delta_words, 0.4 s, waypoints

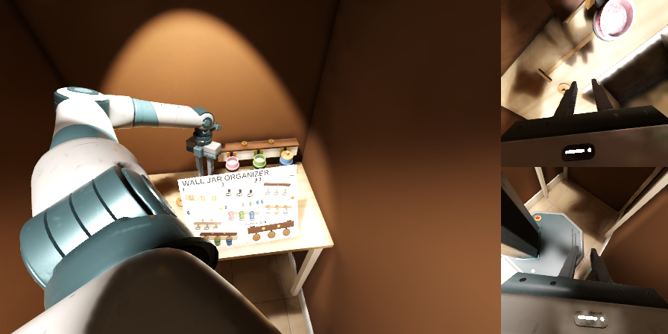R 219 948 -122, -24 81 54, 85 -10 53, 30. L -188 691 614, -6 98 -16, 92 -1 -39, 36. Base. Head 48 46. Camera 1650, 0 72 69, 100 0 0

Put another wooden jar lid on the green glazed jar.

R right 0 L left 117 down 67 near 33 tipaway 0 B500500500
